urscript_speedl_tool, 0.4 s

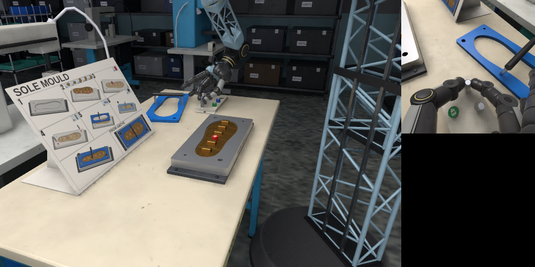R 10 392 1242, -56 67 -48, -65 0 76, 7, tips 0 -17 175, 30 116 164, 0 14 177, -30 116 164. Camera 454, 0 42 91, 100 0 0

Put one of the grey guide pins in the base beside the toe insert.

speedl(in_tool([0.065, -0.038, -0.033, 0.00, 0.00, 0.00]), a=5)
rq_move(255)
set_thumb([0.000, 0.000, 0.000])
set_index([0.000, -0.023, 0.015])
set_middle([0.000, 0.001, 0.003])
set_ring([0.000, -0.024, 0.016])
